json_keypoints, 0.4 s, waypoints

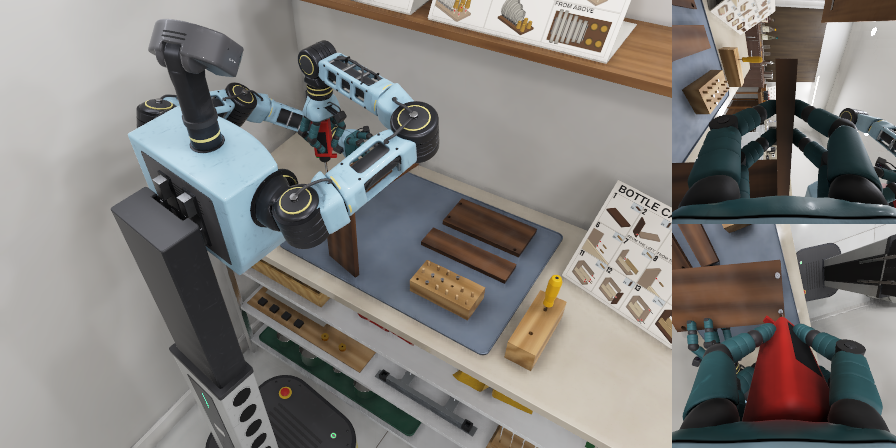R 366 12 432, -5 1 -100, -98 17 5, 15, tips 20 -15 128, 19 17 130, -19 18 130, -19 -17 129. L 544 6 280, -6 -100 6, 2 6 100, 8, tips 19 12 130, 19 -12 130, -19 -13 130, -19 12 130. Base. Camera -395 -849 1291, 47 53 -71, 69 -72 -8
{"right": {"points": [372.3, 11.7, 552.2, 383.7, 9.4, 431.4, 348.8, 15.5, 433.2], "thumb": [20.1, -15.0, 127.6], "index": [18.6, 16.7, 129.5], "middle": [-18.6, 18.1, 129.6], "ring": [-18.6, -17.4, 128.9]}, "left": {"points": [551.0, 125.3, 273.2, 544.3, 6.5, 294.3, 543.7, 4.9, 266.0], "thumb": [18.9, 12.4, 130.1], "index": [18.6, -12.2, 130.0], "middle": [-18.6, -12.7, 130.0], "ring": [-18.6, 12.1, 130.2]}, "base": [0.0, 0.0, 0.000]}

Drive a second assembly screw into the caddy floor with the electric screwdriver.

{"right": {"points": [373.6, 10.0, 545.5, 376.1, 10.6, 425.1, 356.2, 14.1, 426.4], "thumb": [18.9, 13.1, 110.4], "index": [18.6, -27.4, 94.5], "middle": [-18.6, -26.6, 94.7], "ring": [-18.6, 26.0, 95.7]}, "left": {"points": [550.6, 125.8, 272.5, 543.5, 6.9, 290.4, 543.0, 5.6, 270.4], "thumb": [19.0, -18.6, 110.1], "index": [18.6, 31.7, 91.1], "middle": [-18.6, 31.4, 94.9], "ring": [-18.6, -31.9, 91.2]}, "base": [0.2, -0.1, 0.000]}
